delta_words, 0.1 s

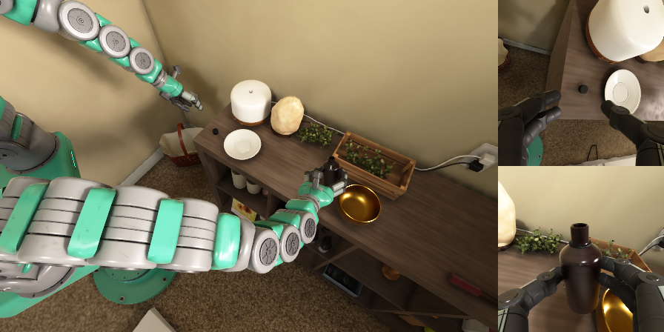R 233 610 337, 58 30 76, 81 -32 -50, 39, tips 0 -28 145, 12 28 146, -12 28 146. L -224 607 624, 47 88 11, 80 -37 -47, 49, tips 0 34 146, 12 -33 147, -12 -33 147. Camera 1127, -2 86 51, 100 2 0

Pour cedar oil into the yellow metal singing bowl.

R left 33 down 4 away 25 tipaway 1 ccw 2 tipleft 2 close 15t500524491i500480495m500478493 L right 0 open 1t500501500i500500500m500500500
